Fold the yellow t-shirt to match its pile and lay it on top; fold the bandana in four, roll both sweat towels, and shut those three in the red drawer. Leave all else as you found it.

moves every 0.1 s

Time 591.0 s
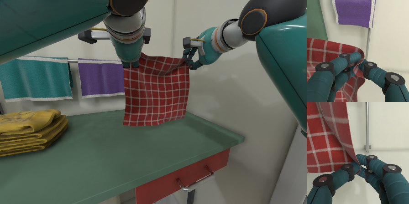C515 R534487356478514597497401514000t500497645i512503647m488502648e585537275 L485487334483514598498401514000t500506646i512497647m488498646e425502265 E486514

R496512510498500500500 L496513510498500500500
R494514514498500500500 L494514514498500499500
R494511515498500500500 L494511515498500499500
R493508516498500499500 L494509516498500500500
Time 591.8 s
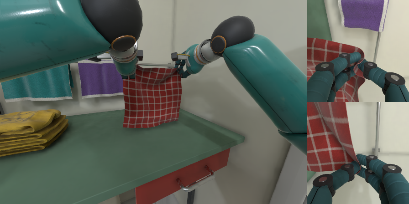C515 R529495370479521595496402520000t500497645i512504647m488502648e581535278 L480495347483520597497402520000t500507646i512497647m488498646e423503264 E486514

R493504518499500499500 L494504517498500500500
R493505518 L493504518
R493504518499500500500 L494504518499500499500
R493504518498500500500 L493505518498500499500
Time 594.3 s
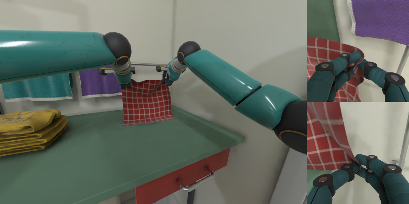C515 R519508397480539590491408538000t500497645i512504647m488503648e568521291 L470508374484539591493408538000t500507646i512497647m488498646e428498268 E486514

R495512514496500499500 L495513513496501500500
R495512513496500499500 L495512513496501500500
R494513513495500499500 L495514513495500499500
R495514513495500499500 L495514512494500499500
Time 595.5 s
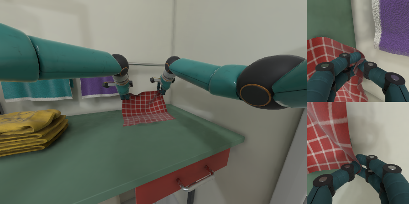C515 R512525413482557580488418556000t500497645i512504647m488503648e554504299 L463525390486557581490418556000t500507646i512497647m488498646e446491272 E486514

R500500500
hold
hold
hold
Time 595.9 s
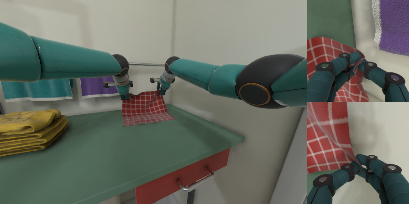C515 R512525413482557580488418556000t500497645i512504647m488503648e554504299 L463525390486557581490418556000t500507646i512497647m488498646e446491273 E486514

hold
hold
hold
hold
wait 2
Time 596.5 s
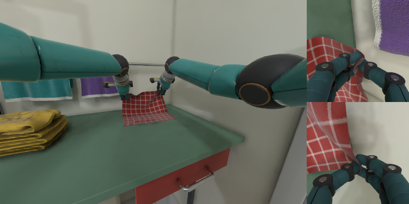C515 R512525413482557580488418556000t500497645i512504647m488503648e554504299 L463525390486557581490418556000t500507646i512497647m488498646e446491273 E486514

R504501493497500499500 L500501496498500499500
R507503487495500499500 L501502493495500499500
R508504485495500499500 L501504491494500499500
R508505485495500499500 L502505491495501499500
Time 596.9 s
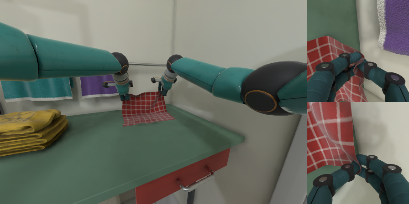C515 R515526408483561577487421560000t500497645i512504647m488503648e557507298 L464526387487562577489421561000t500507646i512497647m488499646e445491272 E486514

R507506486495500499500 L501507491495500499500
R507507486494500499500 L502506490495500499500
R506508486494500499500 L503507490494500499500
R506509486495500499500 L502509490494500499500
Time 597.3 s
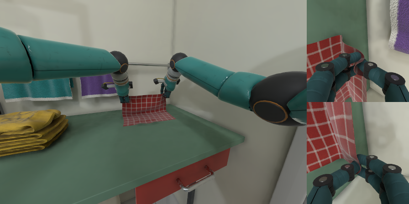C515 R518530402484568572485427566000t500497645i512504647m488503648e560511297 L465529383488568572488427567000t500507646i512497647m488499646e443493272 E486514

R506510487495500499500 L503510489495500499500
R506511488495500499500 L502511489495500499500
R505511489495500499500 L503511489495500500500
R505512489496500499500 L503511489496500500500
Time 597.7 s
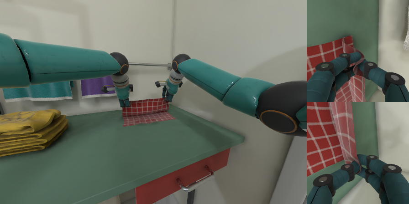C515 R520534396485573567484432571000t500497645i512504647m488503648e563515295 L466534378489573567488432572000t500507646i512497647m488499646e441495271 E486514

R504513489496500499500 L503512489496500499500
R504512489496500499500 L503512490496500499500
R502507494497500499500 L502507494
R501502498 L501503498499500500500
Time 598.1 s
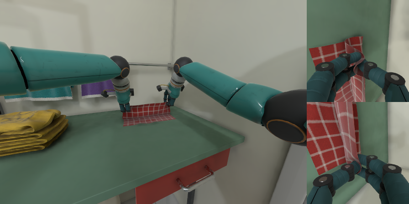C515 R522539392486577563483436575000t500497645i512504647m488503648e564518293 L468539374489576564487435575000t500507646i512497647m488499646e440497270 E486514

R500500500
hold
hold
R502504495499500500500 L501504496498500500500
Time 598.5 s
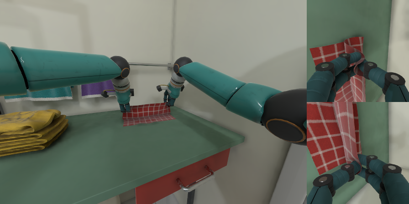C515 R522539391486577562483436575000t500497645i512504647m488503648e564518293 L468539374489577563487436576000t500507646i512497647m488499646e440497270 E486514

R503508490497500499500 L502508491497500499500
R505510489496500499500 L503510489496500499500
R504509489497500499500 L502509490496500500500
R504511490496500499500 L502510491496500500500
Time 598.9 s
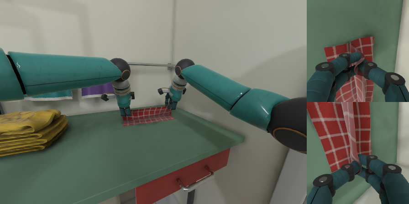C515 R524543386487580559482440578000t500497645i512504647m488503648e566521292 L469543369490580559487440579000t500507646i512497647m488499646e439499270 E486514

R503512490495500499500 L503512491496500499500
R503512491496500499500 L503512491496500499500
R503513491497500500500 L502512491497500499500
R503513492497500500500 L502512491497500500500
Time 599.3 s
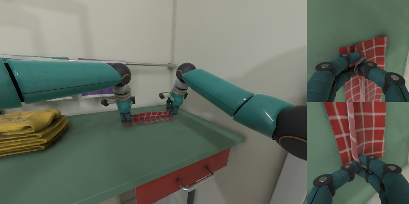C515 R525549382487583554482445581000t500497645i512504647m488503648e567523290 L470549365491583555486445582000t500507646i512497647m488499646e438502269 E486514

R502512493497500499500 L502512493496500500500
R501507496498500499500 L502508496
hold
hold
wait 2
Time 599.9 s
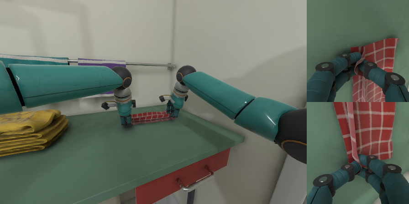C515 R525552381488585552481447583000t500497645i512504647m488503648e567525289 L471552364491585552486447584000t500507646i512497647m488499646e439503268 E486514

R501500499 L500500499i500519490
R501500498t500513492i500489494m500488493 L500500498t500485491i500511493m500510494
R501501498t500497498i500502498m500503497 L500500498t500499497i500497498m500496499
R501500498t500486501i500511500m500513499 L500500498t500510499i500488499m500486500
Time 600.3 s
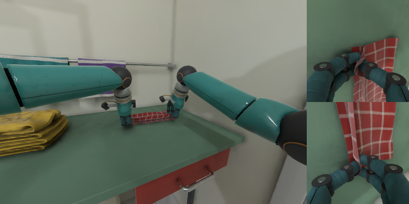C515 R526552380488585552481447583000t500495644i512506646m488505646e568525289 L471551363491585552486447584000t500508645i512495646m488496645e438504268 E486514

R501500499t500484502i500512500m500514500 Lt500512500i500486500m500484501
Rt500487501i500511500m500512500 Lt500511501i500488501m500487501
Rt500495500i500505500m500505500 Lt500504501i500495501m500495501
Ri500501500m500501500
Rt500501500 Lt500499500
hold
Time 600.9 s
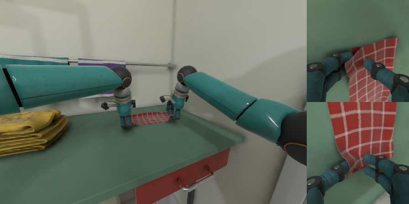C515 R526552380488585552481447583018t500482645i512517646m488517646e568525288 L471551363491585552486447584017t500518645i512484646m488484646e438504268 E486514

L500500500i500498500
R499499500
hold
hold
hold
Lm500499500
Li500498501
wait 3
R502500495 L502500495
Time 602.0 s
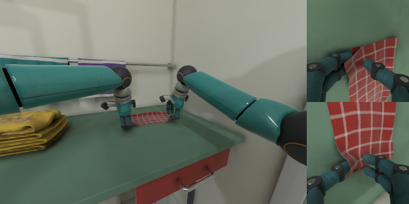C515 R526552380488585552481447583018t500482645i512517646m488517646e568525288 L471551363491585552486447584017t500518645i512483646m488483646e438504268 E486514

R504500489 L503500490
R506500487 L504500488
R506500488 L504500488
R504499489 L505499488i500499501
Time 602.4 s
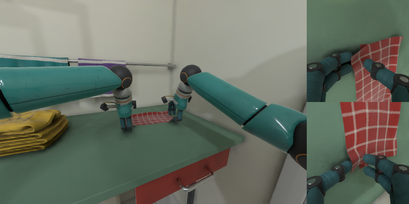C515 R528551375488584552481446582018t500482645i512517646m488517646e571529286 L473551358491585552486447584018t500518645i512483647m488483647e435506267 E486514

R503499489 L504498488
R502495490 L503495490i500501500
R502492491 L503492492
R501490494 L503489494i500501499
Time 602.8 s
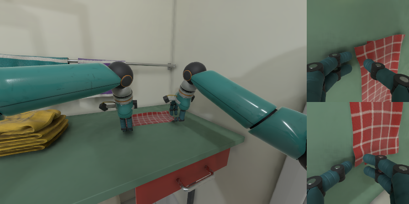C515 R529549371488585552481447582018t500482645i512517646m488517646e573531284 L474549353491585552486447584018t500518645i512483647m488483647e432507265 E486514

R501490496 L502489495
R500493498 L501493497
hold
hold
L500500500
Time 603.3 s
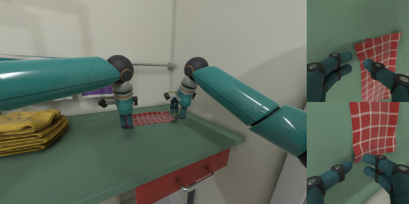C515 R529546369488585552481447583018t500482645i512517646m488517646e574530284 L475546352491585552486447584018t500518645i512483647m488483647e431506266 E486514

R497500499 L498499498500499500500 B502500498
R494500497500499500500 L495500495500498500500 B504501494
R490500496500498500500 L491501492500498500500 B506502489
R487501494500497500500 L488501489500497500500 B508502485
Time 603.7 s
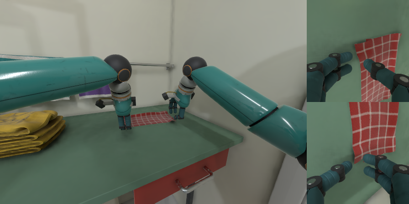C515 R527546368487585552480447582018t500482645i512517646m488517646e572530284 L473546350490585552484447583018t500518645i512483647m488483647e429507264 E486514

R484500493500496500500 L487500486500496500500 B511502483
R484501492499496500500 L487500485500496500500 B512502481
R483501492499496500500 L486500485500496500500e486509490 B512503480
R483500491500496500500 L486501484500496500500 B511503480
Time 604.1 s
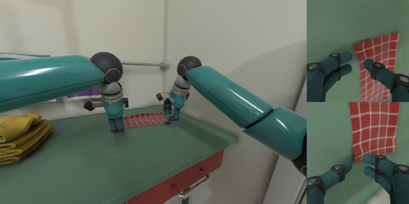C515 R520547365484585550475447581018t500482645i512517646m488517646e570531283 L467546343487585552479447582018t500518645i512483647m488483647e422510260 E486514

R485499490500496500500 L487499484500496500500 B511503482
R488500491500497500500 L490499486500497500500 B509502484
R490501494500498500500 L492501490499498500500 B507501487
R494500496500498500500 L495501493499498500500 B505501491
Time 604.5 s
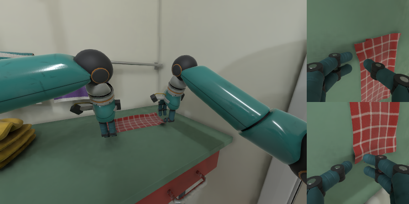C515 R514547361482585550472447580018t500482645i512517646m488517646e568532283 L462547337485585551475447581018t500518645i512483647m488483647e418512257 E486514

R497499498 L497499496
hold
hold
hold
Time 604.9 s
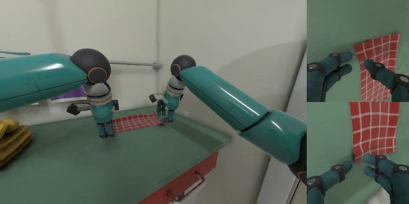C514 R513546361482585550471447580018t500482645i512517646m488517646e568532283 L461546336484585550475447581018t500518645i512483647m488483647e417512257 E486514

hold
hold
hold
R499500501498506501500t500498500i500502500m500502500 L500500501499493497500t500502500i500498500m500498500
R498500502495512502500t500496500i500505500m500504500 L500500502498486495500t500504500i500496500m500496500
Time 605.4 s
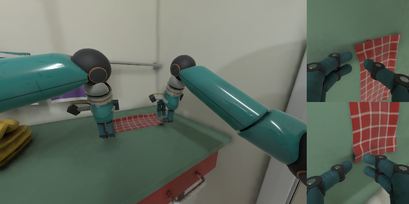C514 R513546361483585549474448581018t500482645i512517646m488517646e566532283 L461546336484585549470448580018t500518645i512483647m488483647e418513257 E486514

R498499502494514503500t500496500 L500500503497483494500t500504500i500496500
R498499502495515503500i500503500 L500500503497483494500
R499500502495515503500 L499500503498483495500
R498499502494515503500 L499500503498483495500
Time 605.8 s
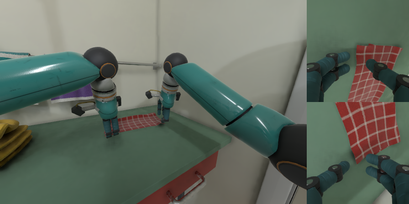C515 R512546362489589545495454589026t500478645i512521646m488521646e560530285 L461546337479589542446454571026t500522645i512479647m488479647e424512260 E486514

R498499502494514503500 L499500503498483494500
R498499503495514502500 L499500503498483494500
R498500502495514502500 L500500503498483494500
R499499502494515503500 L500499503497483494500
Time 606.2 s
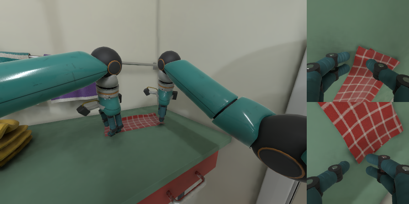C515 R512546362495592539516462591026t500478645i512521647m488521646e554526287 L461546339478592533426462555026t500522645i512479647m488479647e429512262 E486514

R498500502494515503500 L500500503497483494500
R498499503495514503500 L499500503498483495500
R498499503495514503500 L499500503498483495500
R498499503495514503500 L499499503498484494500
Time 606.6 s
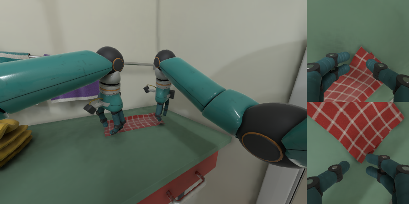C515 R511546363499595531538471588026t500478645i512521647m488521646e548522288 L460546340479595524411471535026t500522645i512479647m488479647e434510264 E486514

R499500502494514502500 L500500503498484494500
R499500502494515502500 L499500503497483494500
R498499503495515503500 L499500503497483494500
R498499503495514503500 L499500503498483494500
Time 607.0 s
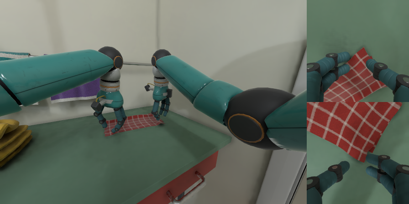C515 R510546364501597523558480579026t500478645i512521647m488521646e544516290 L460546341483597516403481512026t500522645i512479647m488479647e438508266 E486514

R499499502495514503500 L499500503498483495500
R499499502495514503500 L500499503498483495500
R499500503494514503500 L499500503498484494500
R498500503494514503500 L499500503498484494500
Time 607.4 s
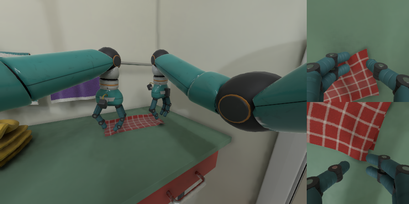C515 R510546365501599514574490567026t500478645i512521647m488521646e540510293 L460546342488599509401489487026t500522645i512479647m488479647e441505268 E486514

R498499503495515502500 L499500503498483494500
R498499502495515502500 L499500502498483494500
R499499502495514503500 L499500502497483494500
R499500502495513503500 L499499503498485495500
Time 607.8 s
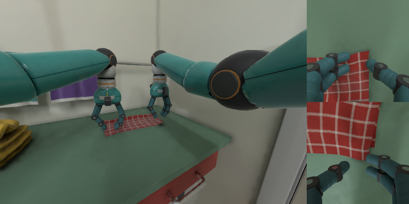C515 R509546365500600506587497549026t500478645i512521647m488521646e538502295 L459546343496600504407498462026t500522645i512479647m488479647e444501270 E486514

R499500502497508502500 L500500502499491497500
hold
L500500500500499500500
hold
